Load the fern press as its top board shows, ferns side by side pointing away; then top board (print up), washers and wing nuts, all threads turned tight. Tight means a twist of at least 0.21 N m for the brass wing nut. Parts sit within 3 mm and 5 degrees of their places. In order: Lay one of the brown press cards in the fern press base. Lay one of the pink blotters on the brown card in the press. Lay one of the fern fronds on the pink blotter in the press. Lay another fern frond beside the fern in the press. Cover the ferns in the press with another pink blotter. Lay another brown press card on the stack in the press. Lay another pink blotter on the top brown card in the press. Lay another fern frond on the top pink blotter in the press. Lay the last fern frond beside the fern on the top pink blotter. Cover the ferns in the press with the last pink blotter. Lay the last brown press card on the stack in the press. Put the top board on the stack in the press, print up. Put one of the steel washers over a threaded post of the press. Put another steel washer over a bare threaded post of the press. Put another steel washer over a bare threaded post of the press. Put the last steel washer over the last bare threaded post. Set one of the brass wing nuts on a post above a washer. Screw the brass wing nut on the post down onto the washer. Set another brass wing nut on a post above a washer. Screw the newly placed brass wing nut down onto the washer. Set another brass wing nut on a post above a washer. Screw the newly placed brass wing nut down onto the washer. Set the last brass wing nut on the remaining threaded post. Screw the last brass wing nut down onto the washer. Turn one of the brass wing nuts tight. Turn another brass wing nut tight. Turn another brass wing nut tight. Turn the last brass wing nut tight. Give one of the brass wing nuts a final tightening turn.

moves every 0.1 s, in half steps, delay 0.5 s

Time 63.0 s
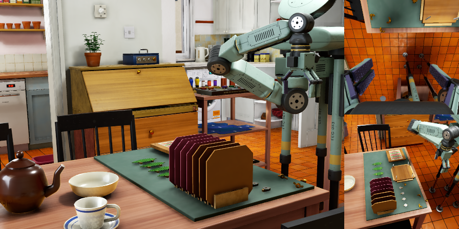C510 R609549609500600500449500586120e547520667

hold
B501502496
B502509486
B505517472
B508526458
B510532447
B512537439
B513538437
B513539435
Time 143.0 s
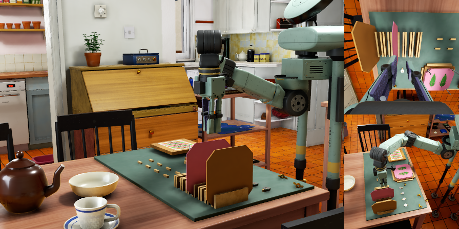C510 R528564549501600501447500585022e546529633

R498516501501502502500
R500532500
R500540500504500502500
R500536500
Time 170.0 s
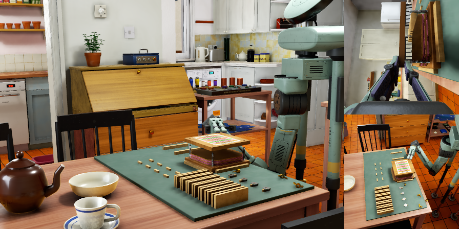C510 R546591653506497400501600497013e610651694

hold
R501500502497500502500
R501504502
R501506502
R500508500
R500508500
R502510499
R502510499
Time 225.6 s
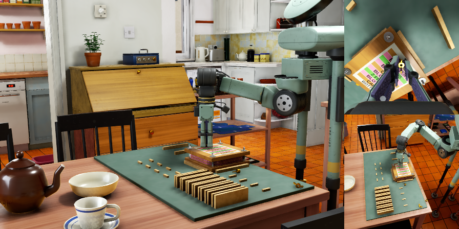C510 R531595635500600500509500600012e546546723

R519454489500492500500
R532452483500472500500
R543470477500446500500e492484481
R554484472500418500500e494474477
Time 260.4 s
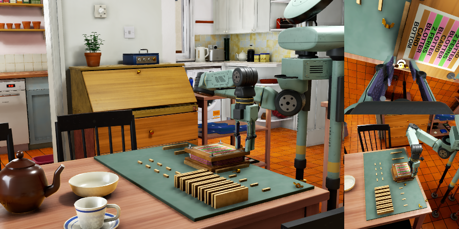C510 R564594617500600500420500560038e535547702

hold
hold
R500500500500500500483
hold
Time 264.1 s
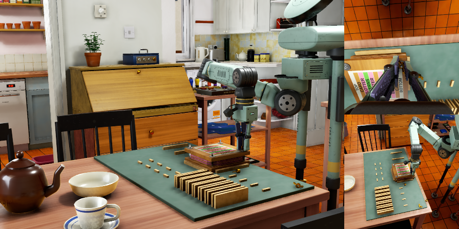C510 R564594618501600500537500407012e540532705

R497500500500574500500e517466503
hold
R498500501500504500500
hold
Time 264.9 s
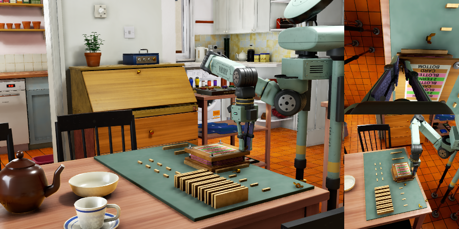C510 R564594617500600500416500446012e544525705

R500500500500492500515
R500500500500452500500
R500500500500410500500
R500500497500386500500e473558492
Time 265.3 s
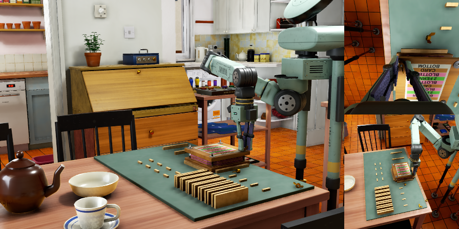C510 R564594617500600500415500447019e544525705

R502500499501382502500
R502500499501380502500
R501500502500382500500e480556489
R500500500500382500500
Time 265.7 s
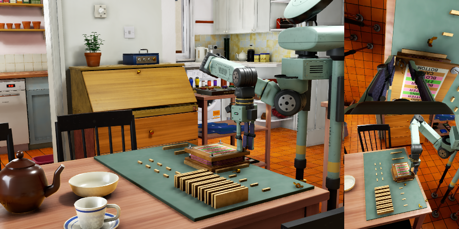C510 R564594617500600500429500430037e543526705

R500500500500380500500
R500500500500378500500e494520492
R500500500500380500500e497514495
R501500502501382502500e499502498
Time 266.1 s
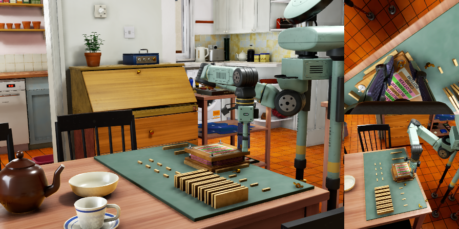C510 R564594617500600500504500400038e538537703

R501500502500378500500e500502497
R501500502500380500500e501498502
R500500500500378500500e500502503
R500500500500380500500e501496502
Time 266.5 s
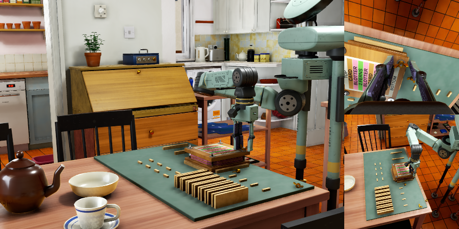C510 R564594617500600500577500436038e535546702

R498500501500380500500e502496503
R498500501500382500500e499508498
R500500500500380500500e500500500
R500500500501380502500e498504497
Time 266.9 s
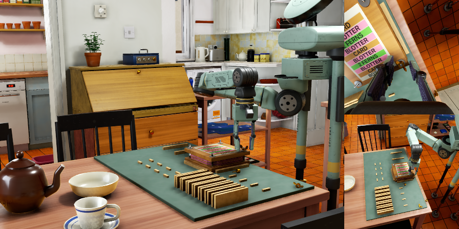C510 R564594617500600500599500515038e535547702

R498500501501380502500e501494502
R500500500500378500500e500502500
R500500500500380500500e504488502
R500500500500378500500
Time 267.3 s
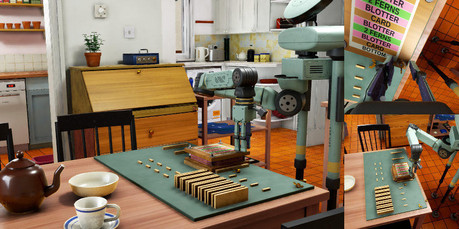C510 R564594617500600500554500584038e535547702

R498500501501380502500e500498500
R499500498500382500500e499504496
R499498498500380500500
R499500498500380500500
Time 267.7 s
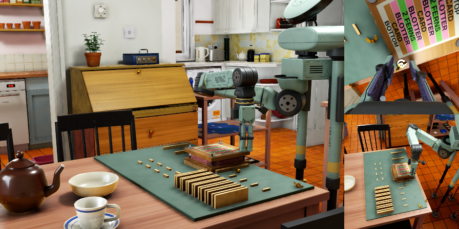C510 R564594617500600500473500596038e535547702

R500500500500386500500
R502500499501426502500
hold
hold
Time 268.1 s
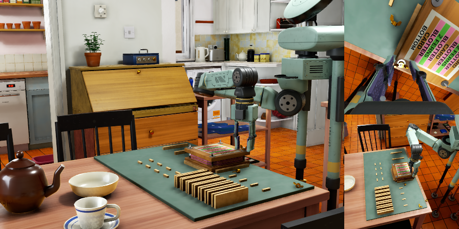C510 R564594617500600500410500544038e535547702

R500500500500500500500
hold
hold
R500500500500500500483
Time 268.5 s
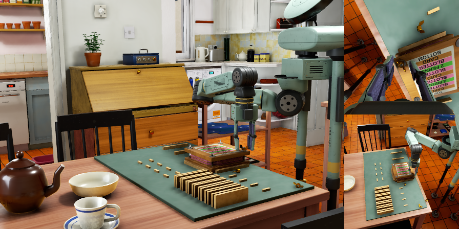C510 R564594617500600500402500481038e533555700

hold
hold
hold
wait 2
R498500501500508500479
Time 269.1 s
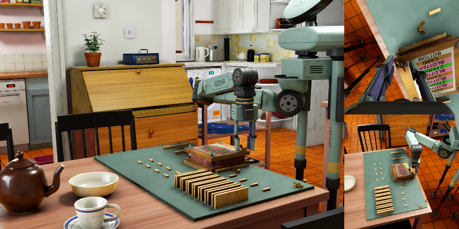C510 R564594617500600500402500481036e533555699

R498500501500548500500
R498500501500590500500
R497500502500614500500
R500500500499620498500
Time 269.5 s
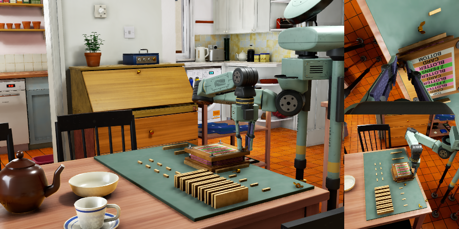C510 R564594617500600500402500481021e533555699

R501500502500618500500
R501500502500620500500
R501500502500622500500e520442515
R503500500497620500500
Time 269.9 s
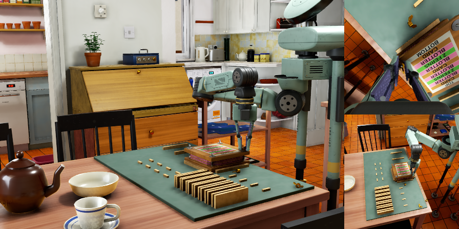C510 R564594617500600500402500522013e534552700

R503500500498618501500
R503500500500618500500e510474503
R502500499499620498500e505488504
R502500499497618500500e500504503
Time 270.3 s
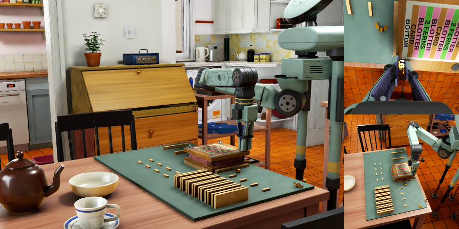C510 R564594618500600501451499587012e536542703

R502500499498620501500e498506501
R502500499498620501500e497506500
R502500499500618500500e500498500
R502500499500620500500e502496499
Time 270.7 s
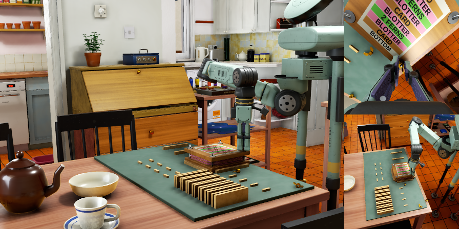C510 R564594618500600501533499594011e540532705

R500500497498620501500e499504498
R500500497498620501500e500498500
R500500497498622501500e496506498
R499500498500622500500e503492500
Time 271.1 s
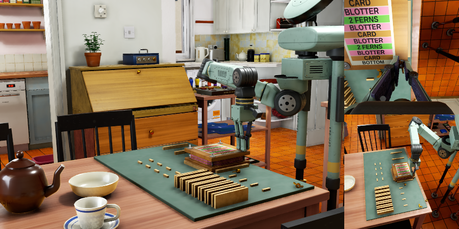C510 R564594618500600500588500548011e540533705

R499500498500620500500e499500498
R499500498500620500500e500498497
R499500498500622500500e498504497
R499500498500620500500e499502498
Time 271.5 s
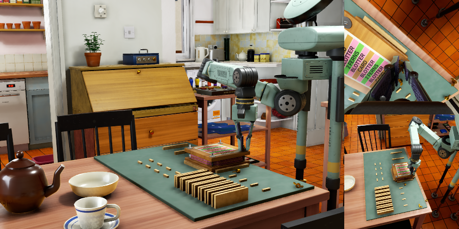C510 R564594618500600500590500457011e540533705

R497500500500622500500e500500500
R497500500500620500500
R497500500500620500500e512472504
R498500501500614500500e508484504
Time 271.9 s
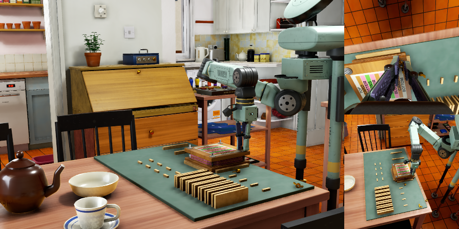C510 R564594617500600500529500404011e540532705

R498500501500576500500
R498500501500532500500
hold
hold
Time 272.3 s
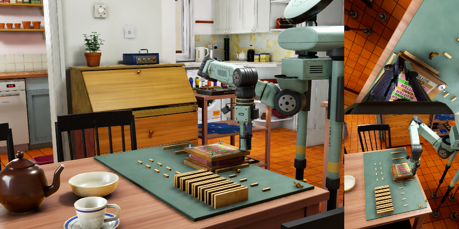C510 R564594617500600500448500415011e541531705

R500500500500500500518
hold
hold
hold
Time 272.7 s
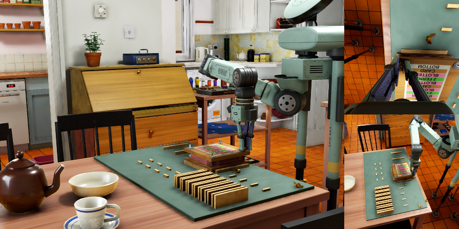C510 R564594617500600500416500445011e542528705

hold
hold
hold
hold
